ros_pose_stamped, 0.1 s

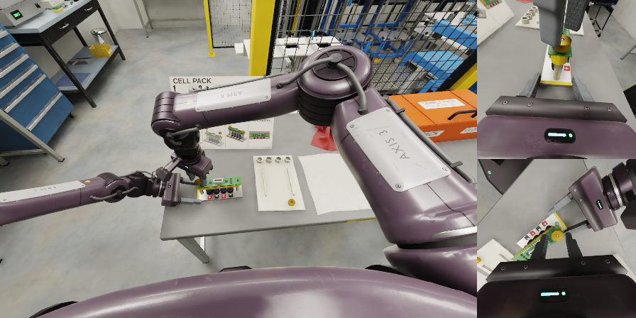R 445 99 109, 0 0 -100, 54 84 0, 36. L 445 115 16, 1 -89 -45, -100 -1 0, 64. Base. Head -6 53. Camera 131 -5 623, 60 -6 -80, -10 -100 0
right_pose: {position: {x: 0.4452, y: 0.0992, z: 0.1086}, orientation: {x: -0.281, y: -0.960, z: -0.002, w: 0.001}}
right_gripper: {position: 0.0358}
left_pose: {position: {x: 0.4452, y: 0.1146, z: 0.0164}, orientation: {x: 0.606, y: -0.600, z: 0.370, w: 0.369}}
left_gripper: {position: 0.0638}
base: {forward: 0.0000, left: 0.0000, turn_left: 0.000}
head: {pan: -0.099, tilt: 0.919}

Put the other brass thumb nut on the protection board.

right_pose: {position: {x: 0.4422, y: 0.0879, z: 0.1238}, orientation: {x: -0.260, y: -0.966, z: -0.001, w: 0.001}}
left_pose: {position: {x: 0.4453, y: 0.1149, z: 0.0167}, orientation: {x: 0.606, y: -0.600, z: 0.370, w: 0.369}}
left_gripper: {position: 0.0538}
base: {forward: 0.0001, left: 0.0002, turn_left: 0.000}
